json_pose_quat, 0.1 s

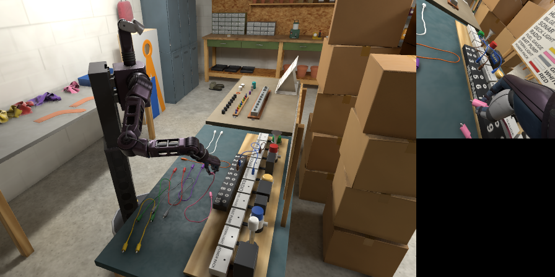R 303 -505 112, 0 0 -100, 100 4 0, 3, tips 14 28 105, 13 50 106, 5 37 54, -9 35 48, -18 35 43. Base. Camera -35 -1387 838, 30 81 -50, 94 -35 -2
{"arm": {"position": [0.303, -0.505, 0.112], "rotation": [0.001, 0.692, 0.721, -0.001], "gripper": 0.003, "thumb": [0.014, 0.028, 0.105], "index": [0.013, 0.050, 0.106], "middle": [0.005, 0.037, 0.054], "ring": [-0.009, 0.035, 0.048], "little": [-0.018, 0.035, 0.043]}, "base": [0.000, 0.000, 0.000]}

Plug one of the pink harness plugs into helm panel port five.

{"arm": {"position": [0.317, -0.502, 0.116], "rotation": [0.044, 0.639, 0.767, -0.032], "gripper": 0.000, "thumb": [0.014, 0.036, 0.102], "index": [0.014, 0.041, 0.103], "ring": [-0.009, 0.036, 0.048], "little": [-0.018, 0.034, 0.043]}}
